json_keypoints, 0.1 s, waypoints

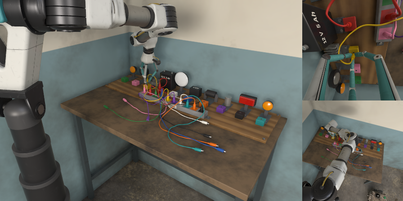R 724 -298 60, 23 9 -97, -39 92 -1, 6, tips 0 -8 197, 11 7 199, -7 2 197. Base. Camera -589 -516 608, 88 13 -46, 14 -99 -1
{"arm": {"points": [696.8, -308.4, 176.3, 729.3, -309.7, 60.1, 719.1, -285.6, 59.9], "thumb": [0.0, -8.3, 197.3], "index": [10.6, 7.1, 198.6], "middle": [-7.0, 2.3, 197.3]}, "base": [0.0, 0.0, 0.000]}

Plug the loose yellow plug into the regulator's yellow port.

{"arm": {"points": [694.6, -307.9, 170.6, 731.4, -319.5, 54.5, 712.7, -275.6, 54.0], "thumb": [0.0, 12.8, 188.3], "index": [-20.4, -11.9, 182.6], "middle": [21.0, -12.8, 182.3]}, "base": [-0.2, 0.1, 0.000]}
